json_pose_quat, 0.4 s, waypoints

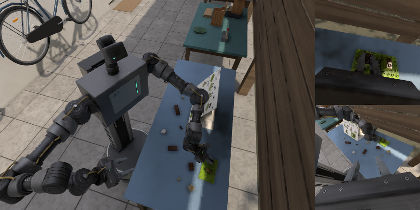R 424 -266 390, 18 81 -56, 98 -21 0, 49. L 686 165 47, 77 26 -58, 33 -95 0, 15. Base. Camera 706 -380 1170, -41 46 -79, 75 67 0
{"right": {"position": [0.424, -0.266, 0.390], "rotation": [0.294, -0.688, -0.555, -0.365], "gripper": 0.049}, "left": {"position": [0.686, 0.165, 0.047], "rotation": [0.075, -0.878, -0.148, -0.450], "gripper": 0.015}, "base": [0.000, 0.000, 0.000]}

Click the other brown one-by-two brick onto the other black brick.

{"right": {"position": [0.424, -0.265, 0.390]}, "left": {"position": [0.686, 0.165, 0.039], "rotation": [0.075, -0.878, -0.147, -0.449], "gripper": 0.008}}
